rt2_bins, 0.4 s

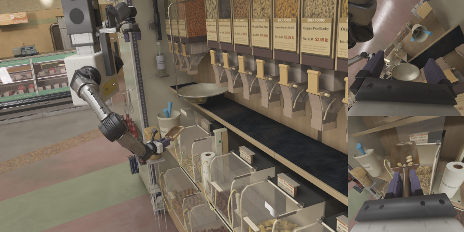R 408 -110 289, 53 85 -4, 85 -53 0, 21. L 149 380 831, 0 0 -100, 49 87 0, 94. Base. Camera 801 -1729 995, -19 93 -32, 98 16 -10

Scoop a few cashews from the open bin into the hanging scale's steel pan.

0 123 95 176 119 133 177 254 128 128 128 128 128 128 0 128 128 128
